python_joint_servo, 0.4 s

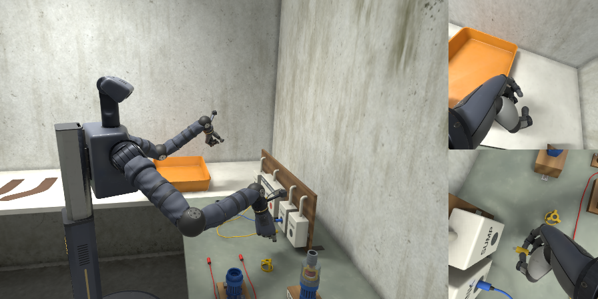R joints 33 58 -32 89 51 -80 144, 585 -445 77, 59 37 -72, -30 -72 -62, 1, tips 18 35 106, 18 57 108, 6 45 63, -10 43 56, -22 42 51. L joints 60 16 -25 77 2 -101 127, 739 273 281, 73 -20 -66, 8 -92 37, 13, tips 18 -27 107, 17 -67 108, 6 -44 74, -10 -40 66, -21 -39 60. Torso joints 687. Base. Camera -169 -1295 748, 49 83 -27, 86 -51 2
right.servo_j([0.583, 1.005, -0.561, 1.548, 0.886, -1.405, 2.505])
right.gripper.move(0.001)
right.move_thumb(0.018, 0.035, 0.106)
right.move_index(0.018, 0.057, 0.108)
right.move_middle(0.006, 0.045, 0.063)
right.move_ring(-0.010, 0.043, 0.056)
right.move_little(-0.022, 0.042, 0.051)
left.servo_j([1.050, 0.279, -0.435, 1.343, 0.027, -1.768, 2.221])
left.gripper.move(0.013)
left.move_thumb(0.018, -0.027, 0.107)
left.move_index(0.017, -0.067, 0.108)
left.move_middle(0.006, -0.044, 0.074)
left.move_ring(-0.010, -0.040, 0.066)
left.move_little(-0.021, -0.039, 0.060)
torso.move(0.687)
base.move(0.000, 0.000, 0.000)

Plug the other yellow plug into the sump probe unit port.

right.servo_j([0.642, 0.936, -0.568, 1.388, 0.885, -1.360, 2.411])
right.gripper.move(0.000)
right.move_thumb(0.021, 0.056, 0.093)
right.move_index(0.023, 0.037, 0.095)
right.move_ring(-0.010, 0.044, 0.056)
left.servo_j([1.050, 0.279, -0.435, 1.344, 0.027, -1.769, 2.221])
left.move_thumb(0.017, -0.027, 0.106)
left.move_middle(0.007, -0.044, 0.074)
left.move_little(-0.022, -0.039, 0.060)
